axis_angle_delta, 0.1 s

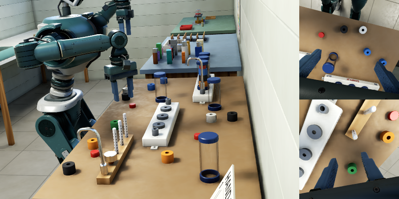R 371 -404 168, 1 1 -100, -71 -70 -1, 49. L 267 109 317, 0 0 -100, 0 100 0, 110. Base. Camera 753 -1750 588, -20 93 -30, 98 18 -8

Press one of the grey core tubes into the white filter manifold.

right position: 0.2 -1.2 -0.7; rotation: 0.00 0.00 -1.00 9.5
left position: 0.0 0.0 0.0
